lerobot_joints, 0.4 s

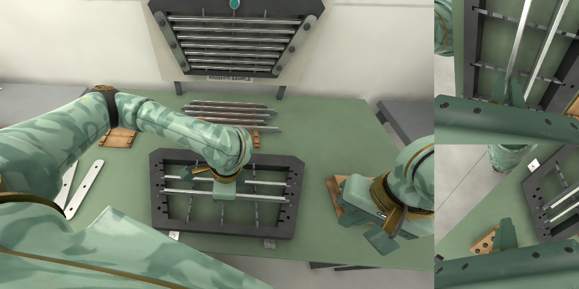R joints -45 147 38 137 111 -57 110, 322 -179 152, -1 1 -100, 15 99 1, 0. L joints 71 31 -89 128 104 -113 62, 306 87 73, -3 -1 -100, 95 33 -3, 8. Torso joints 365. Base. Head 23 53. Camera 125 30 544, 56 24 -80, 40 -92 0
{"right_j1.pos": -45.4, "right_j2.pos": 146.8, "right_j3.pos": 38.2, "right_j4.pos": 136.7, "right_j5.pos": 111.0, "right_j6.pos": -56.8, "right_j7.pos": 110.2, "right_grip.pos": 0, "left_j1.pos": 70.6, "left_j2.pos": 31.4, "left_j3.pos": -88.9, "left_j4.pos": 127.7, "left_j5.pos": 104.1, "left_j6.pos": -113.1, "left_j7.pos": 61.5, "left_grip.pos": 7, "t1.pos": 365.0, "forward.pos": 0.0, "left.pos": 0.0, "turn_left.pos": 0.0, "pan.pos": 23.4, "tilt.pos": 52.7}

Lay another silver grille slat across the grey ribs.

{"right_j1.pos": -45.4, "right_j2.pos": 146.8, "right_j3.pos": 38.2, "right_j4.pos": 136.7, "right_j5.pos": 111.0, "right_j6.pos": -56.8, "right_j7.pos": 110.3, "right_grip.pos": 0, "left_j1.pos": 69.8, "left_j2.pos": 31.5, "left_j3.pos": -89.3, "left_j4.pos": 128.5, "left_j5.pos": 101.2, "left_j6.pos": -113.1, "left_j7.pos": 62.1, "left_grip.pos": 0, "t1.pos": 365.0, "forward.pos": 0.0, "left.pos": 0.0, "turn_left.pos": 0.0, "pan.pos": 23.3, "tilt.pos": 52.7}
